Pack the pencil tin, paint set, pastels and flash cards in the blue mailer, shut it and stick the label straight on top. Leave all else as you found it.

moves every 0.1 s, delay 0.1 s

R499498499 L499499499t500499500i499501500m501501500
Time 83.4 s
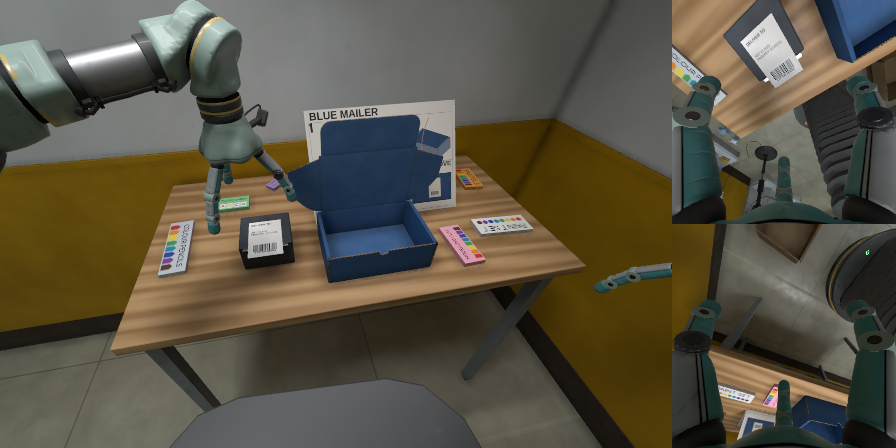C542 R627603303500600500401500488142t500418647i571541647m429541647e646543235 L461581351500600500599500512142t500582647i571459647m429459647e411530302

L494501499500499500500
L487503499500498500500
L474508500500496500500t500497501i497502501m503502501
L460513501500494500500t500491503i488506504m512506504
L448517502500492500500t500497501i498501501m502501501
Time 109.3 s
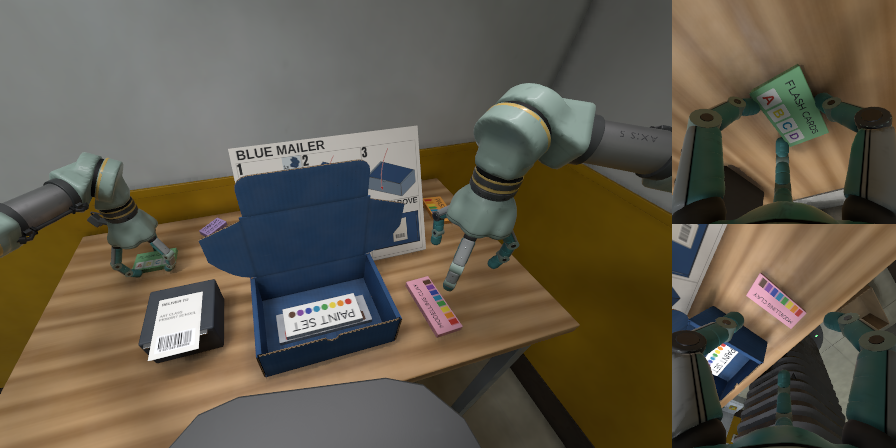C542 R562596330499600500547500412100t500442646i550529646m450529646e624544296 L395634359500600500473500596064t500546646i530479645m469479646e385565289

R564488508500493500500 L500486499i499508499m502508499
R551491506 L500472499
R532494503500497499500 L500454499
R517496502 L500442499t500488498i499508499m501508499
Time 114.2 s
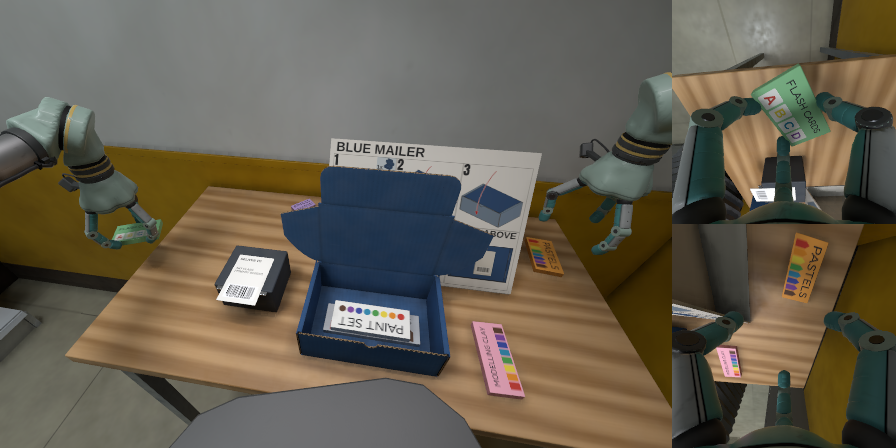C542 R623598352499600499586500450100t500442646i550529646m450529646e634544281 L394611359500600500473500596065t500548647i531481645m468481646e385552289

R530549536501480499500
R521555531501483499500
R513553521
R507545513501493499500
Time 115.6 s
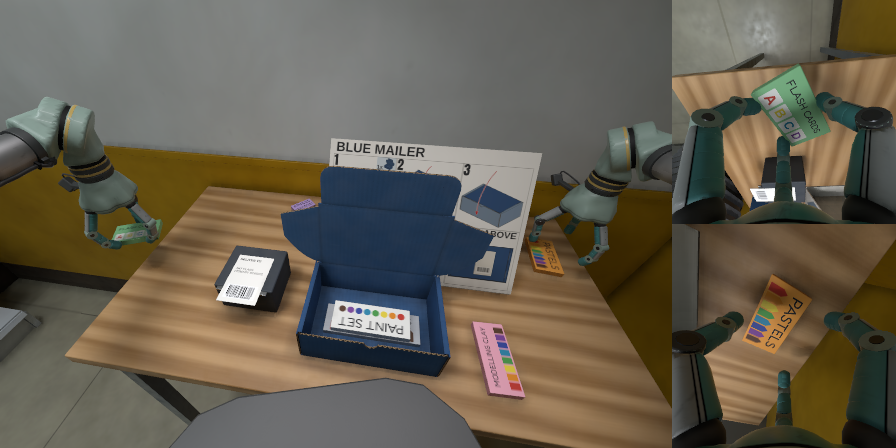C542 R634623365500600500596500473100t500442646i550529646m450529646e625555295 L394611359500600500473500596065t500548647i531481645m468481646e385552288

R497531499500499501500i499499500
R498525499t500504500i494497500m505497500
R499516498t500503500i498499500m502499500
R499507498t500503500i496498500m505497500
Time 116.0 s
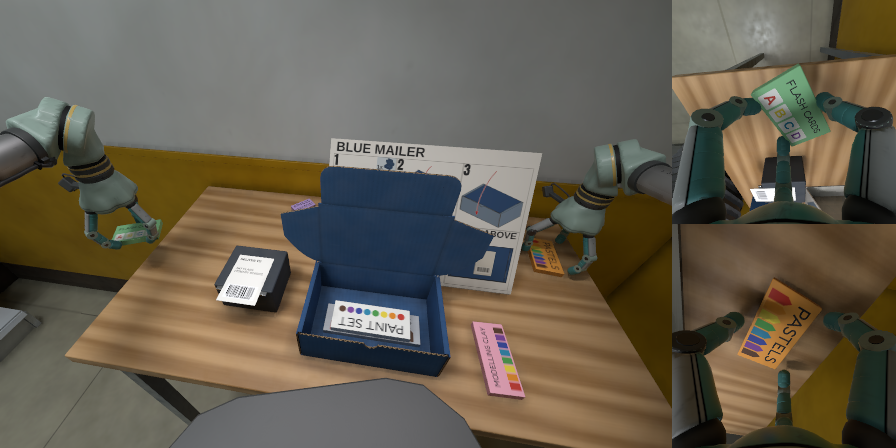C542 R633632365500600500596500473097t500443646i548528646m451528646e624559296 L394611359500600500473500596065t500548647i531481645m468481646e385552288

Rt500500501i501501500m500500501
Rt500499500m499500500
Rt500502500i496498500m504498500
Rt500511500i489494500m510494500
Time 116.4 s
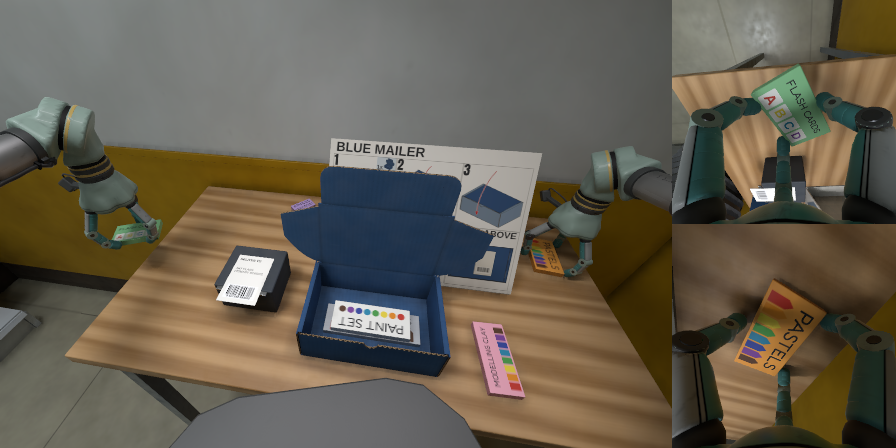C542 R633634365499600500596501474093t500445647i547527646m454527647e624560296 L394611359500600500473500596065t500548647i531481645m468481646e385552288

Rt500511500
Rt500510500i496497500m504497500
Rt500498499i496497500m499500500
Rt500503499m504497499
Rt500507499i492494499m509494499
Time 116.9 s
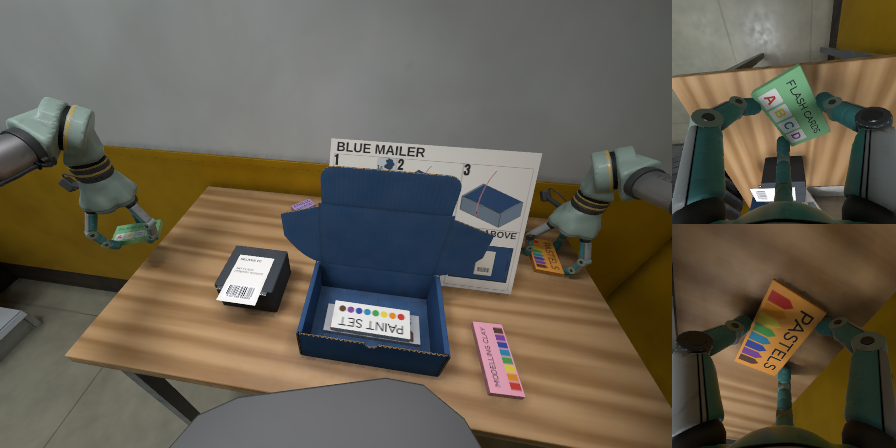C542 R633634365499600500596500474079t500450647i539524646m460524647e624560296 L394611359500600500473500596065t500548647i531481645m468481646e385552288

Rt500512499i489492498m512492498
Rm509493499
Rt500513498i492492498m507492498
Rt500512499i495492499m505492499
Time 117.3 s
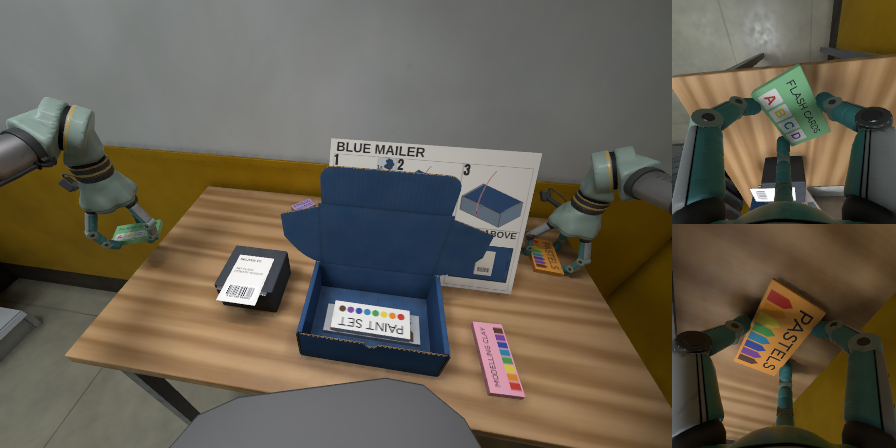C542 R633634365499600500596501474071t500451647i534523646m466522646e624560296 L394611359500600500473500596065t500548647i531481645m468481646e385552288

R499492499m504491499
R499480499
R499463499i496491499
R500446498
R499439498i497490498m504491498
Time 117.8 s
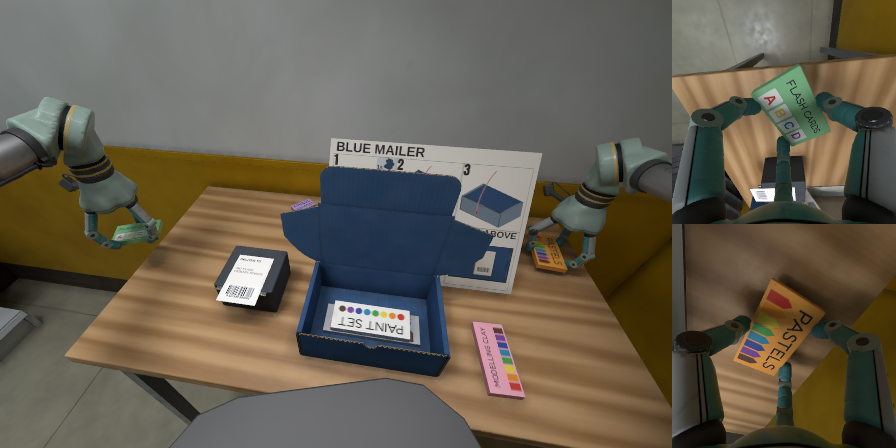C542 R633628365499600500596501474071t500451647i534522646m466522646e625558295 L394611359500600500473500596065t500548647i531481645m468481646e384552288

R499444498
R499458498
R499475499t500513498i498491499m502491499
R499488499
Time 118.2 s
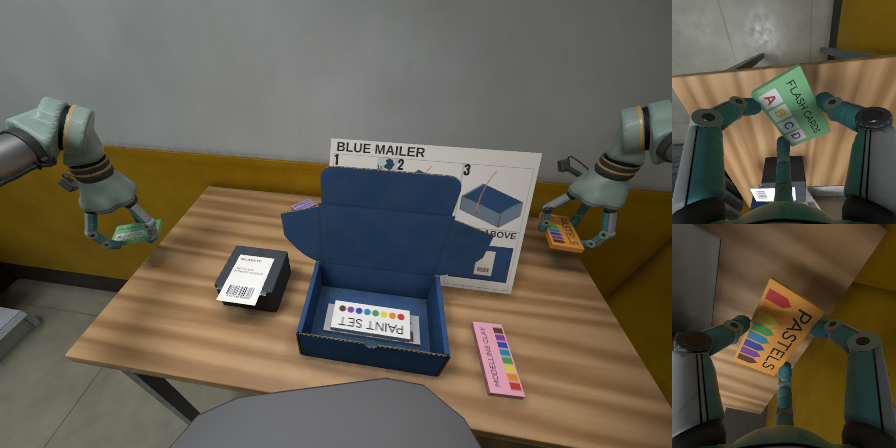C542 R633613365499600500596501474071t500450647i534521646m466521646e626550294 L394611359500600500473500596065t500548647i531481645m468481646e385552288

hold
hold
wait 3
R498497498
hold
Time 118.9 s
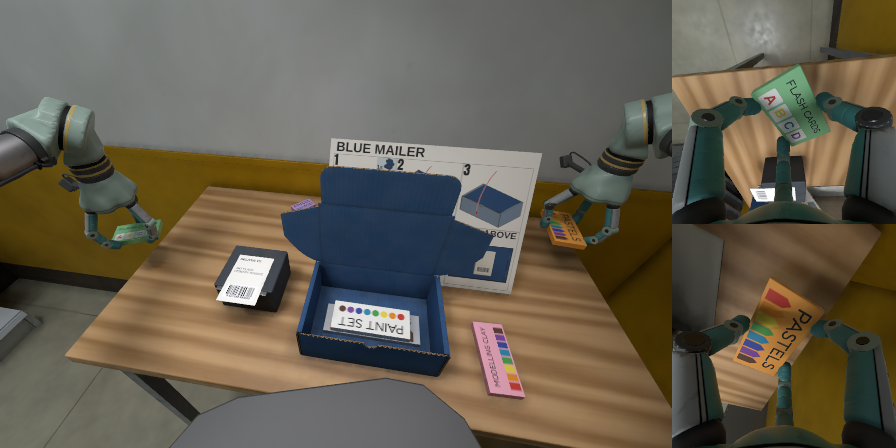C542 R633611365499600500596501474071t500450647i534521646m466521646e625549294 L394611359500600500473500596065t500548647i531481645m468481646e385552288

hold
hold
R499498499 B499500499
B492501490
B480504474
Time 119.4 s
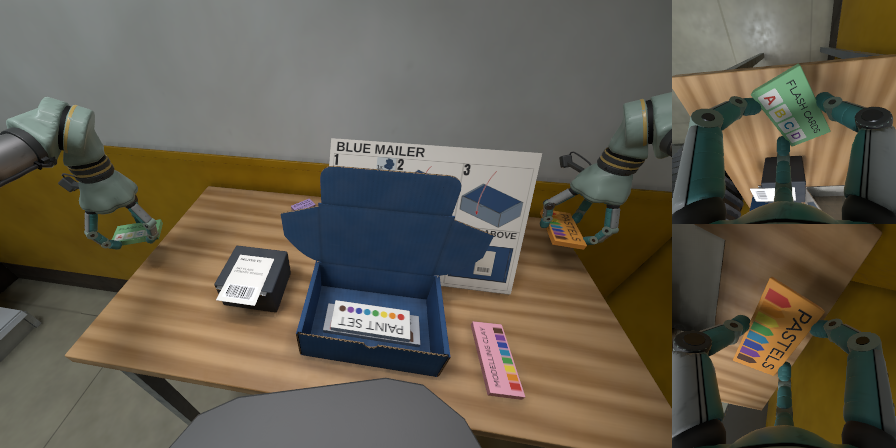C542 R633611365499600500596501474071t500450647i534521646m466521646e626549294 L394611359500600500473500596065t500548647i531481645m468481646e385552288

B467507456
B456510443
B451511437
B452511438
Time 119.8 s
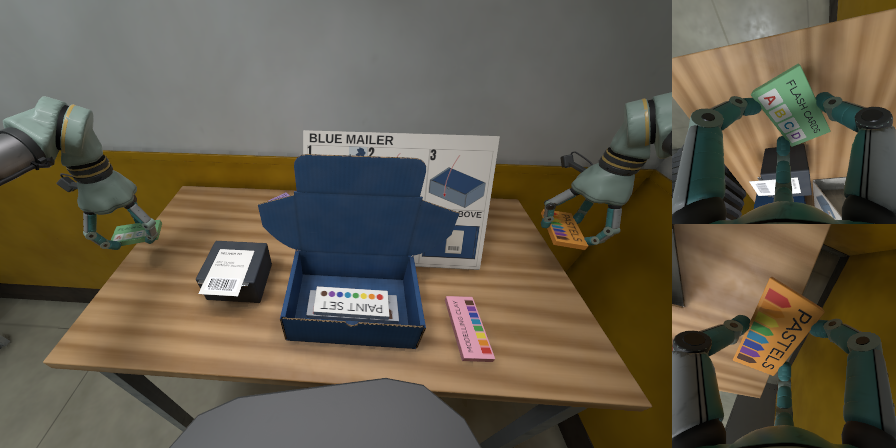C542 R633611364499600500596501474071t500450647i534521646m466521646e628548287 L394610357500600500473500596065t500548647i531481645m468481646e385551286

B459509446
B469506460
B483503478
hold
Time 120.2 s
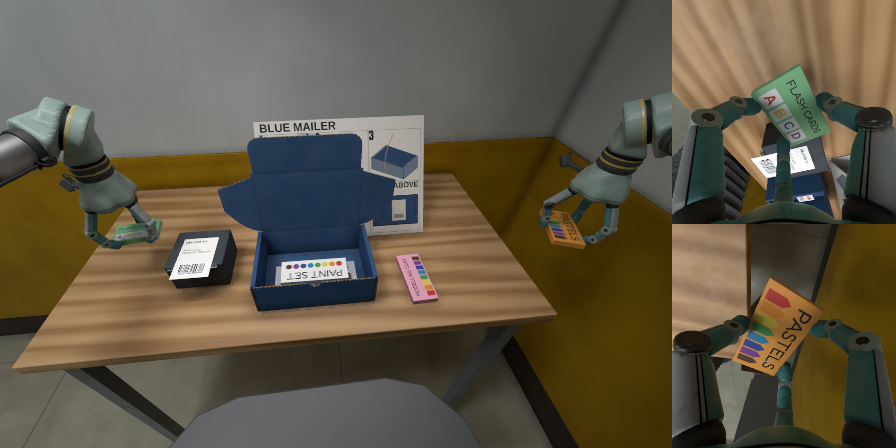C541 R633610366499600500596501474071t500450647i534521646m466521646e625549297 L394610360500600500473500596065t500548647i531481645m468481646e385552291

hold
hold
hold
hold
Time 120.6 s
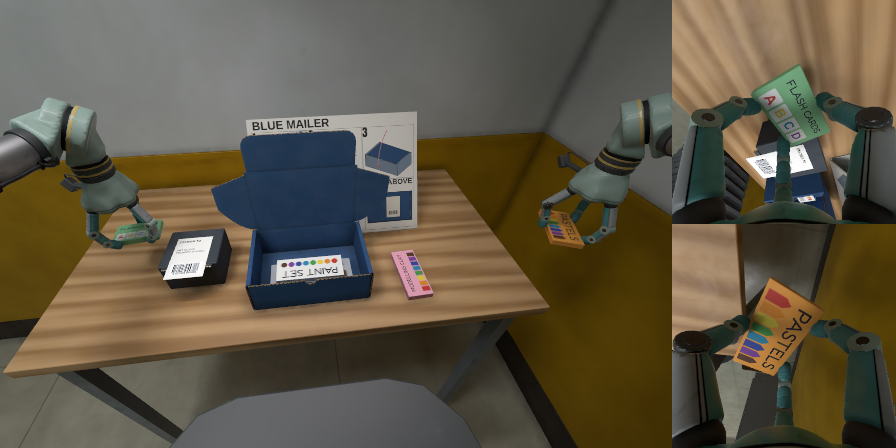C542 R633611365499600499597500474071t500450647i534521646m466521646e625549294 L394612359500600499473501596065t500548647i531481645m468481646e385552288

hold
hold
hold
R487498498500503500500
